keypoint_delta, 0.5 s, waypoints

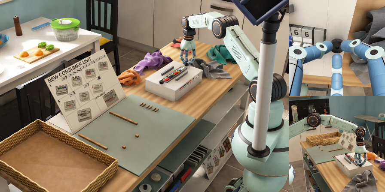R 257 962 1884, 0 100 0, 86 0 51, 16, tips 0 -16 147, 14 8 147, -13 8 146. Base. Camera 1074, 0 54 84, 100 0 0

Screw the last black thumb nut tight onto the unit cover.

R501499500528500478473500522t500500500i500500500m500500500 B500500500
